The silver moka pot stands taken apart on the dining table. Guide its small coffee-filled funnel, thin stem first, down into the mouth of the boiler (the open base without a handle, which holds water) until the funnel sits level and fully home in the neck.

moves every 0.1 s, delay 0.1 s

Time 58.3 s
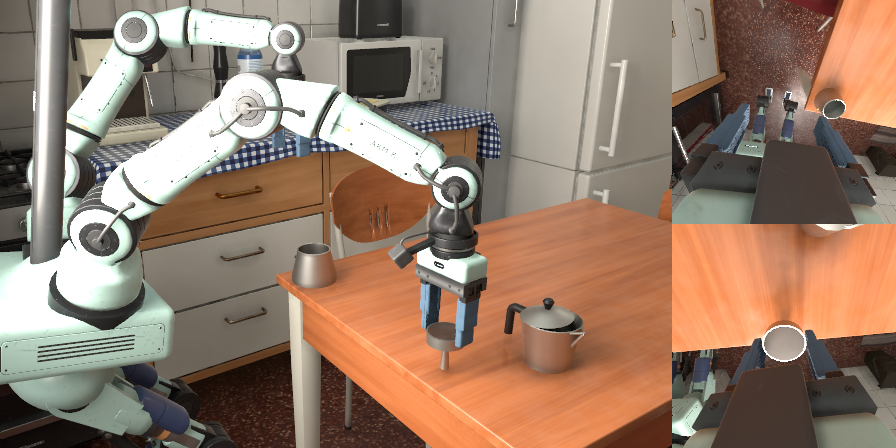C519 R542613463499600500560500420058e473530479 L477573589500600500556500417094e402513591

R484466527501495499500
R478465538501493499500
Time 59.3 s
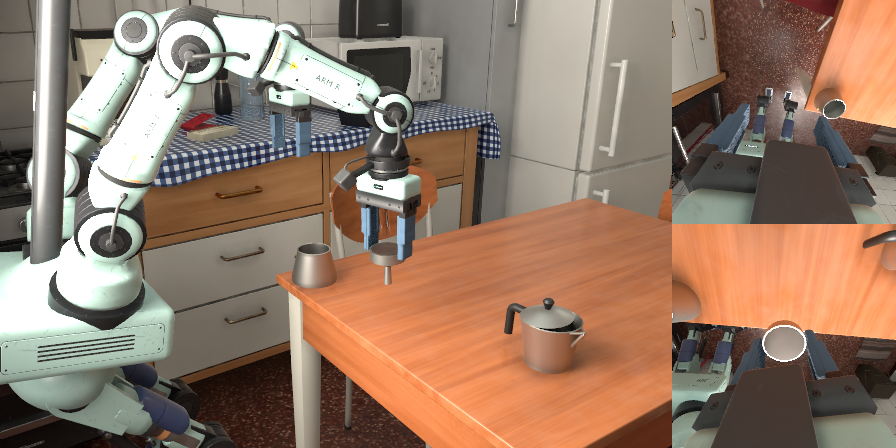C519 R521594498502600503575500434058e451510482 L477573590500600500556500417094e402513591

R464500560502491499500
R464501560502490499500
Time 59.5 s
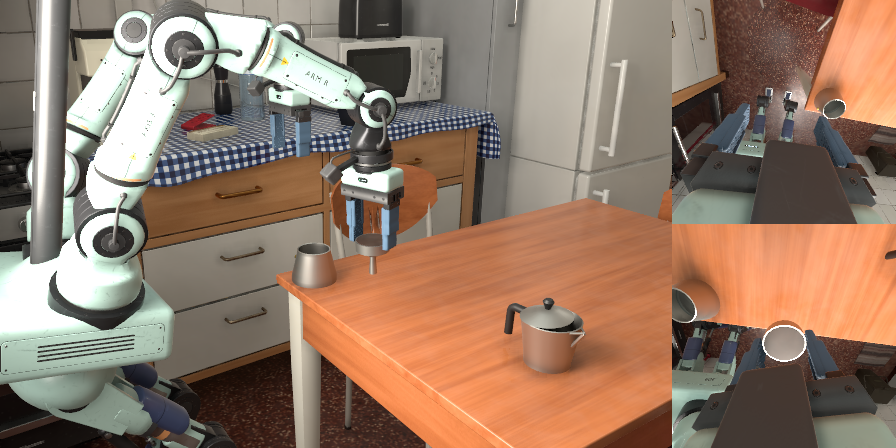C519 R515593508503600504579500438058e448508482 L477573589500600500556500417094e402513591

R464501561502490499500
R464502561502490499500
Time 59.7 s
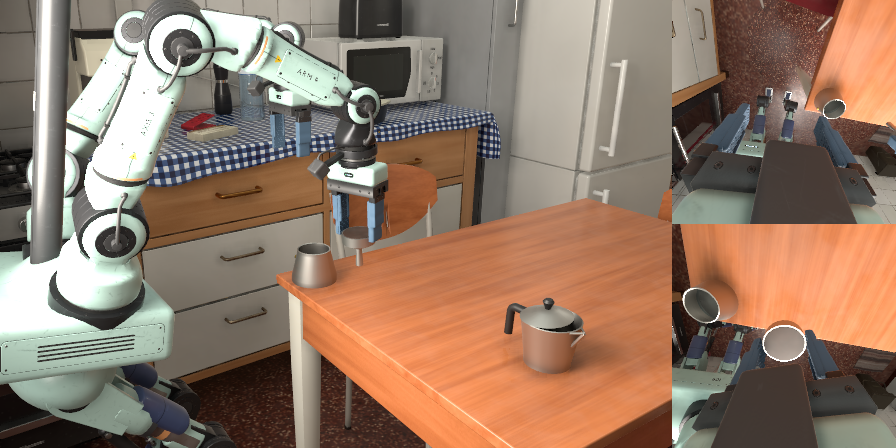C519 R509594518503600505582500443058e446507482 L477573590500600500556500417094e402513591

R464503560502491499500
R466504557501491499500
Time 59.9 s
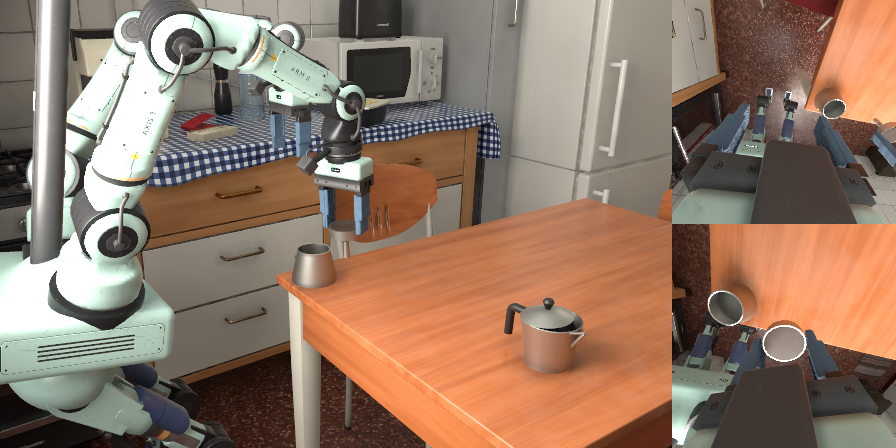C519 R504594527504600506585500447058e445507483 L477573589500600500556500417094e402513591

R468504552501492499500
R473504545501493499500
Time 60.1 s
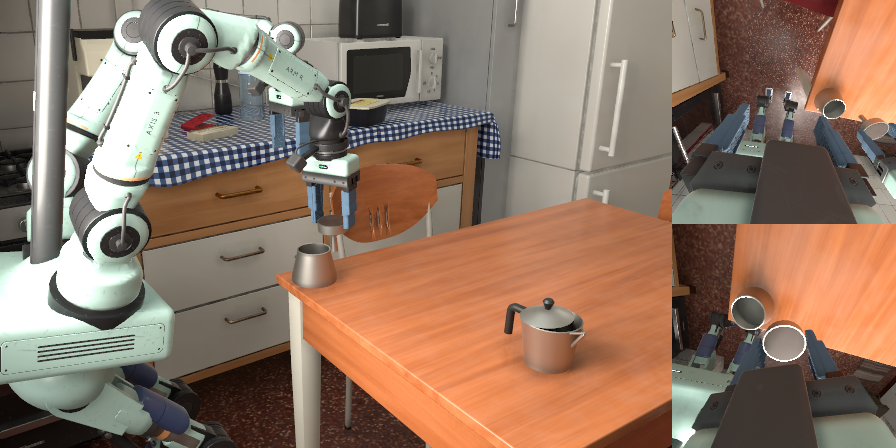C519 R498595537504600507587500451058e446507485 L477573590500600500556500417094e402513591

R478504537501495499500
R484503527
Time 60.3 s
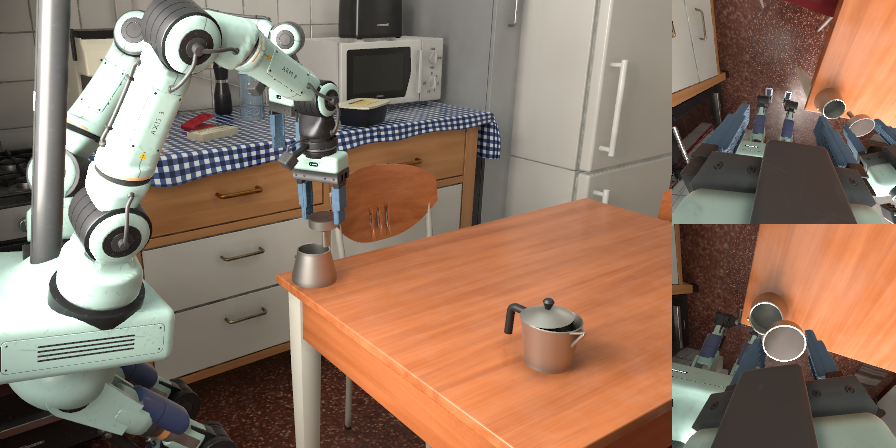C519 R494595544504600508589500454058e446507487 L477573590500600500556500417094e402513591

R489502518
R493501511
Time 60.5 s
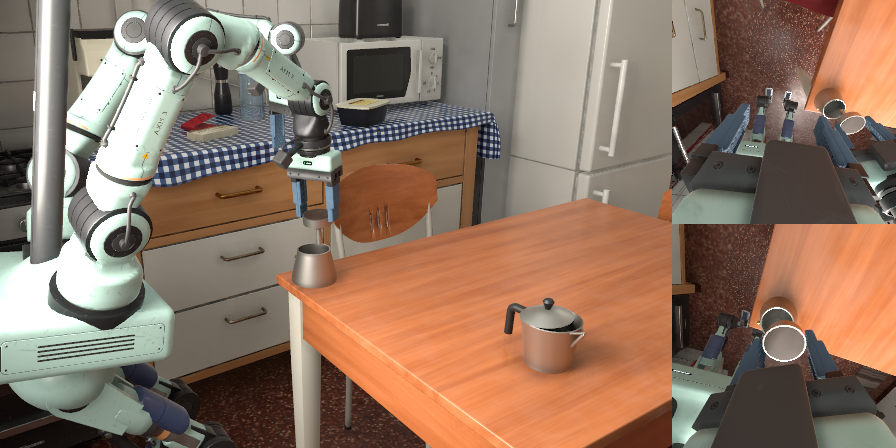C519 R492596548505600508590499456058e447507488 L477573590500600500556500417094e402513591

hold
hold
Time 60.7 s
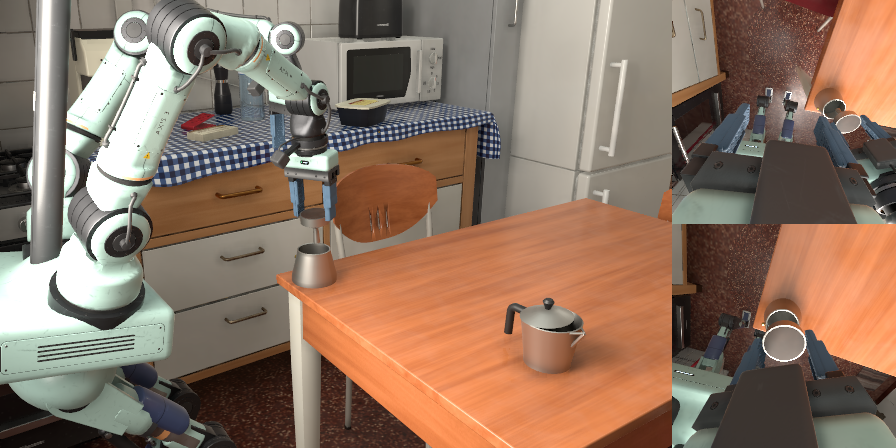C519 R490596550505600508590499456058e448507489 L477573590500600500556500417094e402513591

hold
hold
R500500500
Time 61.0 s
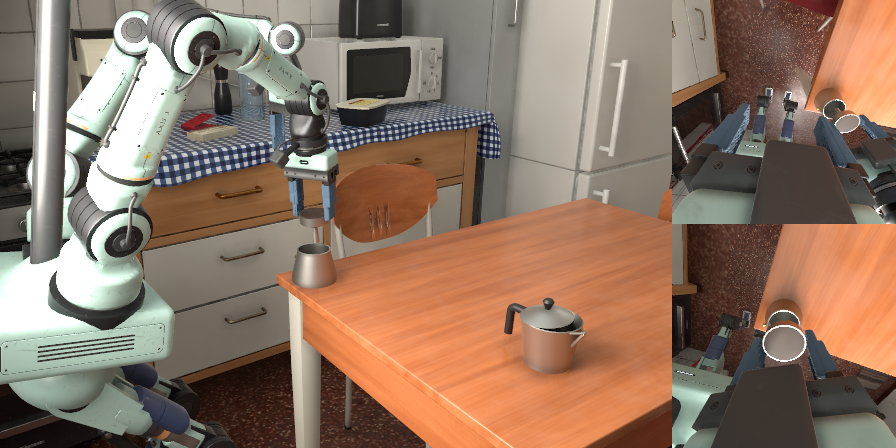C519 R490596550505600508590499456058e448507489 L477573590500600500556500417094e402513591

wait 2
R500503500
R500507501
R500515501500500501500
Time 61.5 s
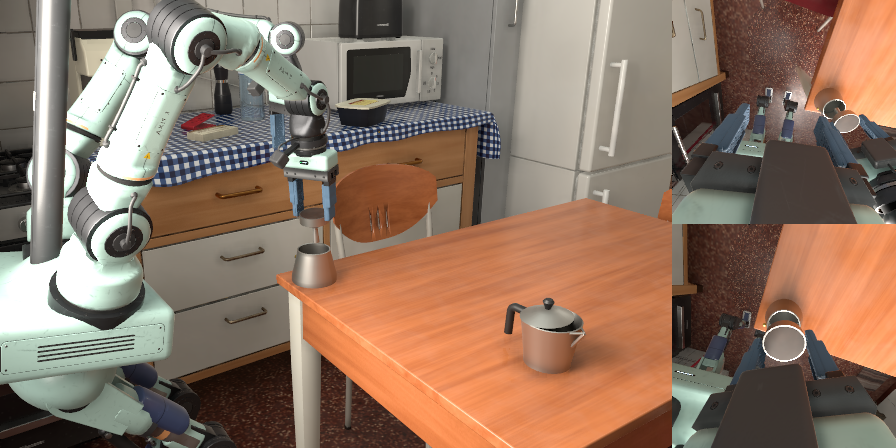C519 R490596550505600508590499456058e448507489 L477573589500600500556500417094e402513591

R499521501
R499526501
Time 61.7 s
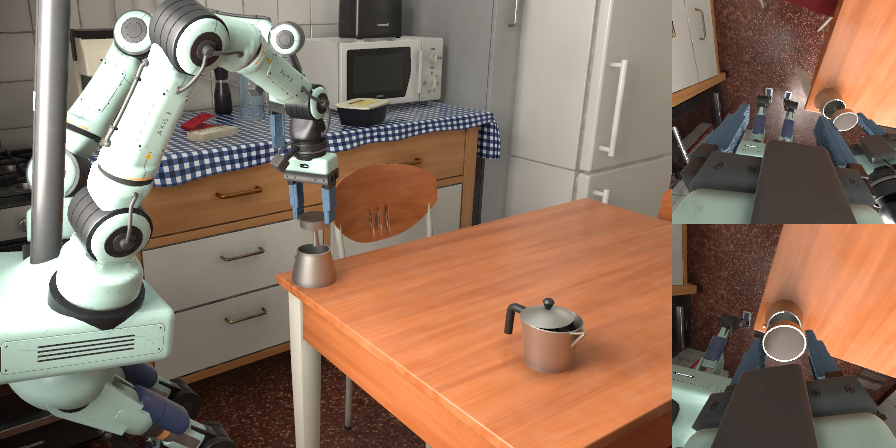C519 R490599550504600508590500456058e448508490 L477573589500600500556500417094e402513591

R499526501500500501500
R500522500
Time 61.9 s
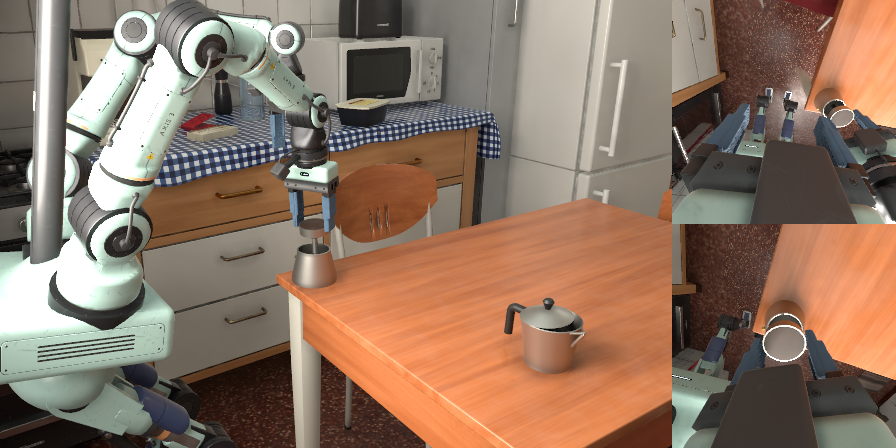C519 R490603550504600508590500456058e450508491 L477573590500600500556500417094e402513591

R500515500
R500509500
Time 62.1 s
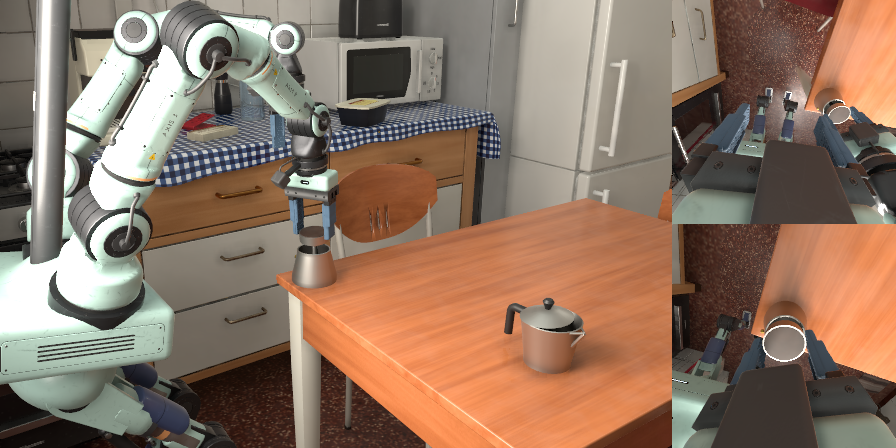C519 R490607551503600508590501456058e452509493 L477573590500600500556500417094e402513591

R500505500
hold
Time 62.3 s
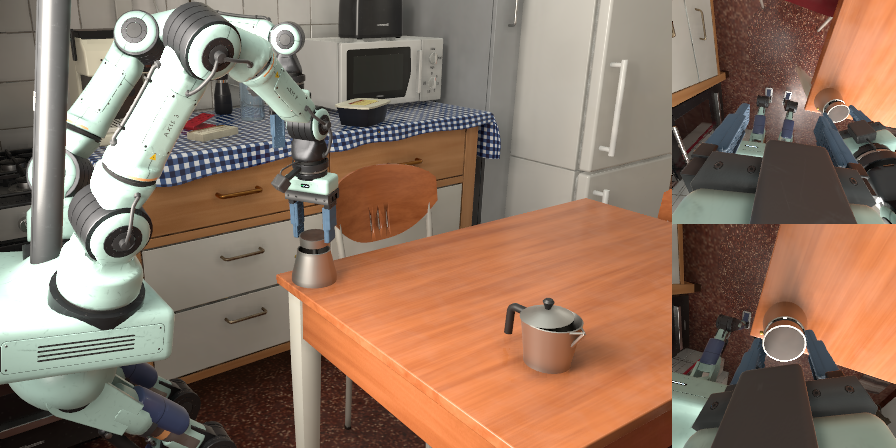C519 R490608551503600508590501456058e452510493 L477573590500600500556500417094e402513591

hold
hold
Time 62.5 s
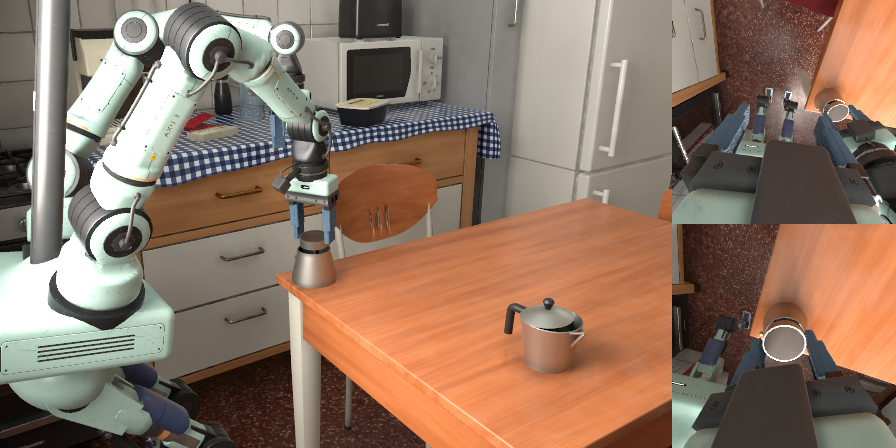C519 R490608551503600508590501456058e452510493 L477573590500600500556500417094e402513591

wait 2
R500502500
R500504500
R500506500
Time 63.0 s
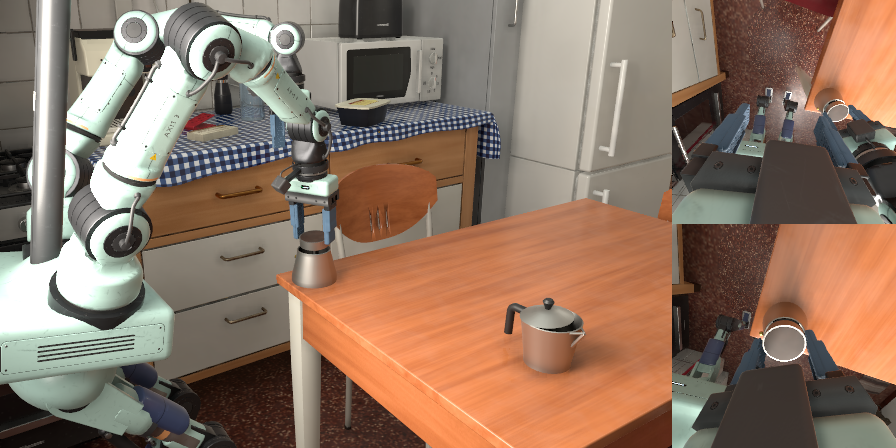C519 R490608551503600508590501456058e453510493 L477573590500600500556500417094e402513591

R499506499
hold
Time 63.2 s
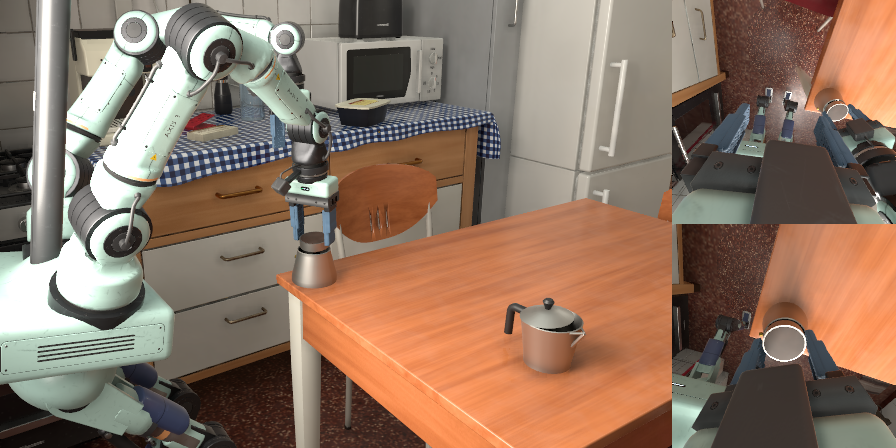C519 R490609551503600508590501456058e453510494 L477573590500600500556500417094e402513591

R498503498
R499502497
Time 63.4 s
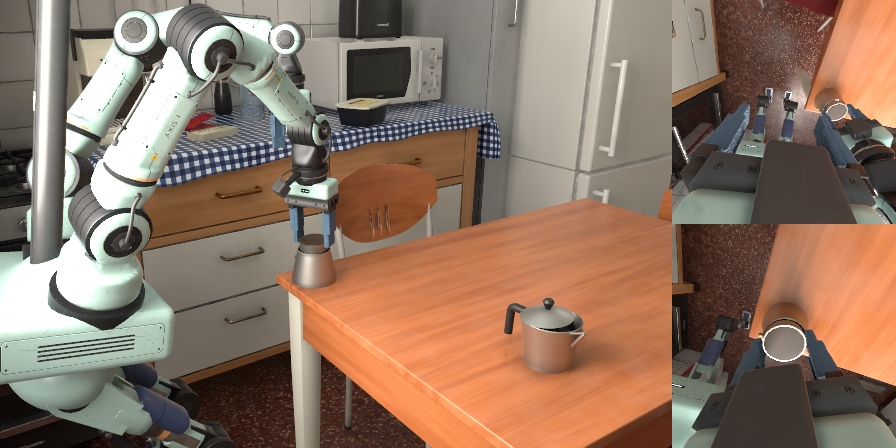C519 R490610550503600508590501456058e453510494 L477573590500600500556500417094e402513591

R500501497499500500500
R500502497497500501500
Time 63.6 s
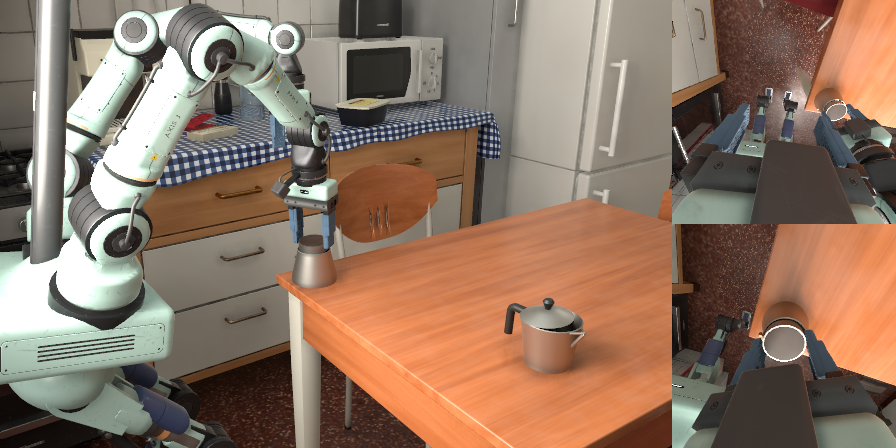C519 R490610550503600508590501456058e453510494 L477573590500600500556500417094e402513591

R500502499495500502500
R500503501494500503500
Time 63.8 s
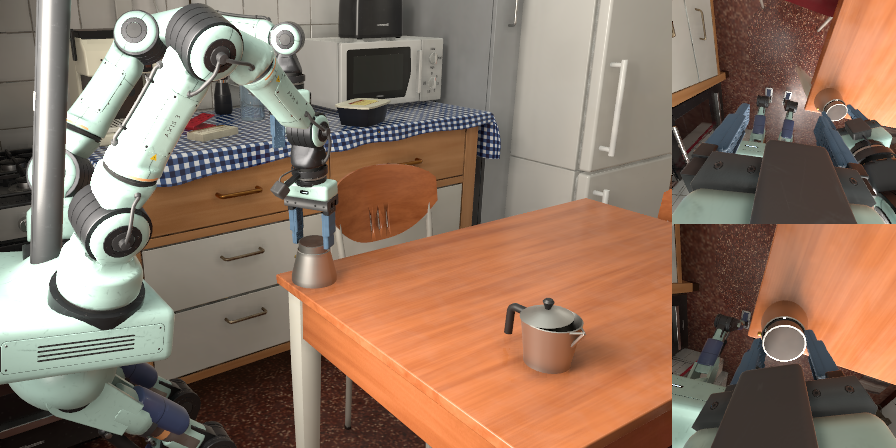C519 R490611550503600507590501456058e453510494 L477573589500600500556500417094e402513591

R500503501493500503500
hold
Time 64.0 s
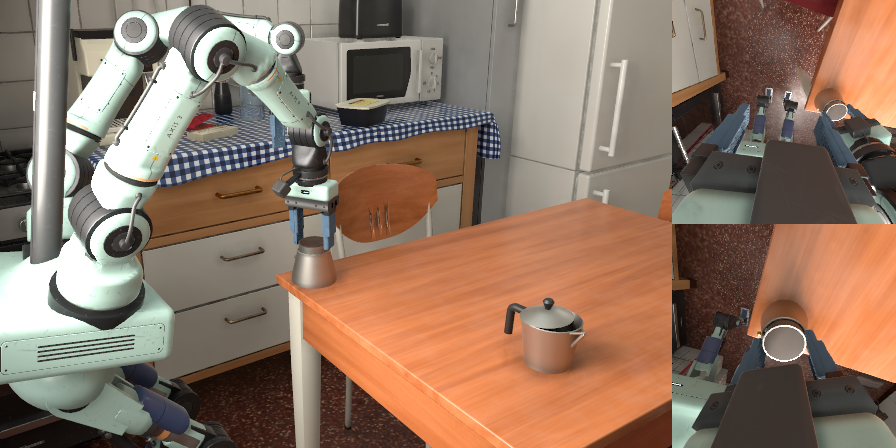C519 R490611550501600504590501456058e454511495 L477573590500600500556500417094e402513591

R500501501496500501500
R500501501498500501500
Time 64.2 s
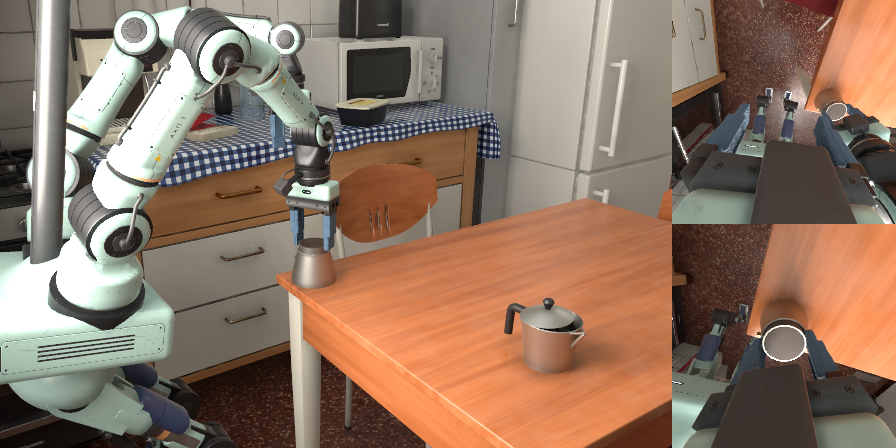C519 R490612550500600501590500456058e455512497 L477573590500600500556500417094e402513591

hold
hold
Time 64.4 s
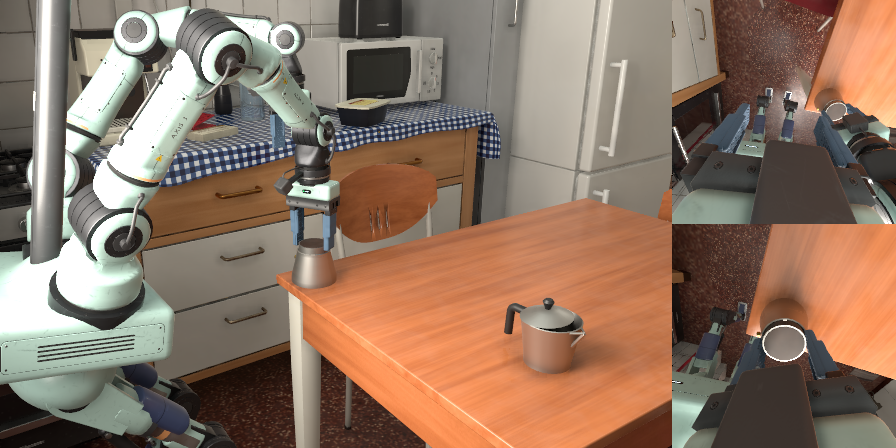C519 R490612550499600499590500456058e456512498 L477573589500600500556500417094e402513591

hold
hold
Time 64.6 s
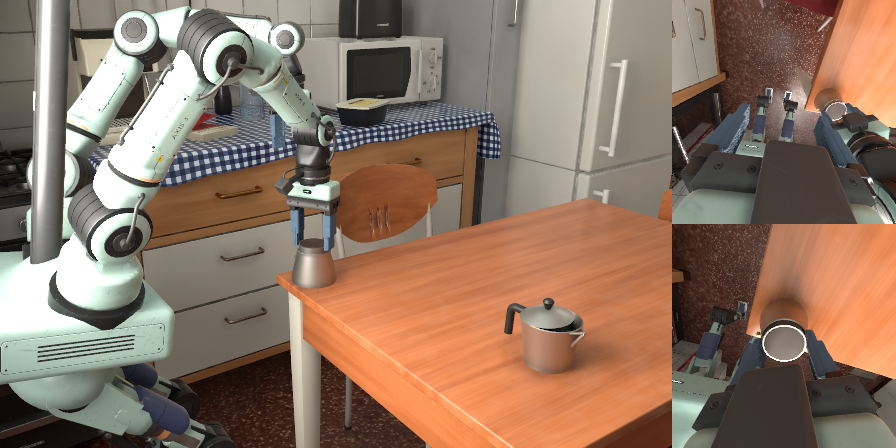C519 R490612550499600499590500456058e456512498 L477573589500600500556500417094e402513591

R500502500
R500504500
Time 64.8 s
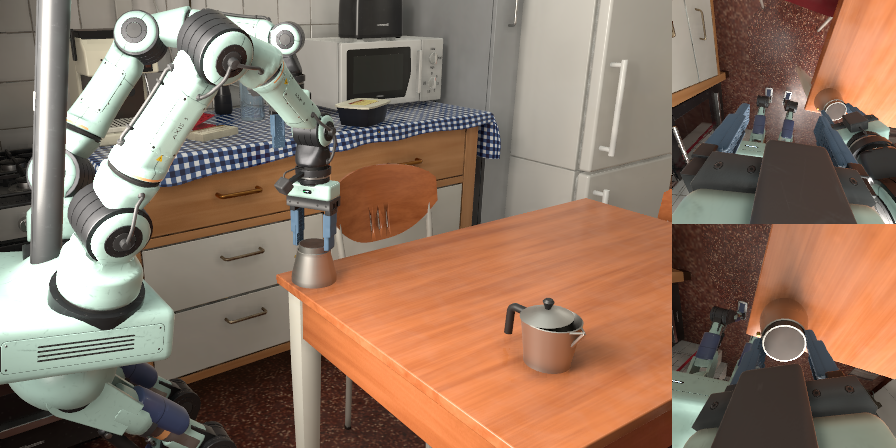C519 R490612550499600499590500456058e456512498 L477573589500600500556500417094e402513591

R500505500
R500504500
